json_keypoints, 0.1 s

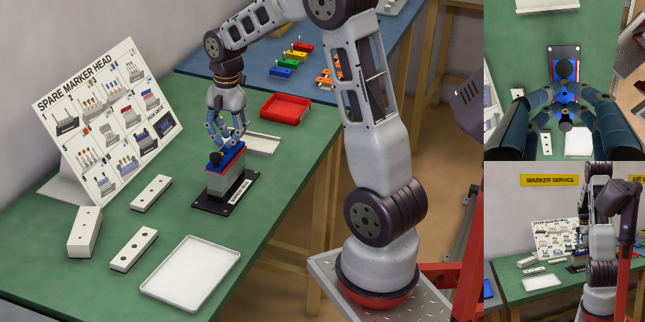R 444 -449 152, 0 1 -100, -66 75 0, 5, tips 19 -11 146, 18 11 147, -18 11 146, -18 -11 147. Base. Camera 1003 909 1078, -33 -76 -56, -91 41 0
{"arm": {"points": [443.8, -449.9, 271.7, 452.2, -458.8, 151.7, 435.4, -439.7, 151.8], "thumb": [18.7, -11.0, 146.3], "index": [18.4, 10.5, 146.5], "middle": [-18.4, 10.7, 146.5], "ring": [-18.4, -10.6, 146.7]}, "base": [0.0, 0.0, 0.000]}

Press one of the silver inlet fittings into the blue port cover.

{"arm": {"points": [443.8, -449.9, 271.8, 450.5, -456.8, 151.7, 437.2, -441.7, 151.8], "thumb": [18.7, -7.0, 146.3], "index": [18.4, 5.5, 146.5], "middle": [-18.4, 5.8, 146.5], "ring": [-18.4, -5.6, 146.7]}, "base": [-0.1, 0.1, 0.000]}
